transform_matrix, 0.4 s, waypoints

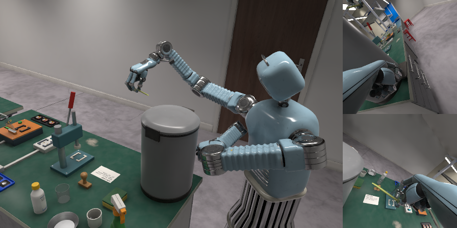R 549 -453 397, 0 0 -100, 94 34 0, 1, tips 16 80 126, 26 96 127, 7 98 127, -10 64 58, -22 62 51. L 249 -224 81, -10 10 -99, -90 42 14, 0, tips 34 -119 86, 32 -167 127, 6 -63 69, -9 -58 63, -21 -58 57. Camera 732 729 840, -27 -86 -43, -96 27 6
right matrix: -0.343 0.939 -0.002 0.549 0.939 0.343 0.002 -0.453 0.002 -0.002 -1.000 0.397; gripper: 0.001; thumb: 0.016 0.080 0.126; index: 0.026 0.096 0.127; middle: 0.007 0.098 0.127; ring: -0.010 0.064 0.058; little: -0.022 0.062 0.051
left matrix: -0.426 -0.899 -0.104 0.249 -0.903 0.416 0.104 -0.224 -0.050 0.138 -0.989 0.081; gripper: 0.000; thumb: 0.034 -0.119 0.086; index: 0.032 -0.167 0.127; middle: 0.006 -0.063 0.069; ring: -0.009 -0.058 0.063; little: -0.021 -0.058 0.057

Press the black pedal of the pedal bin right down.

right matrix: -0.344 0.939 -0.002 0.549 0.939 0.344 0.002 -0.453 0.002 -0.002 -1.000 0.397; gripper: 0.000; thumb: 0.017 0.088 0.123; index: 0.024 0.091 0.125; middle: 0.006 0.092 0.125; ring: -0.010 0.065 0.057; little: -0.021 0.062 0.051
left matrix: -0.427 -0.898 -0.104 0.249 -0.903 0.417 0.105 -0.224 -0.051 0.138 -0.989 0.059; middle: 0.006 -0.062 0.069; ring: -0.009 -0.058 0.064
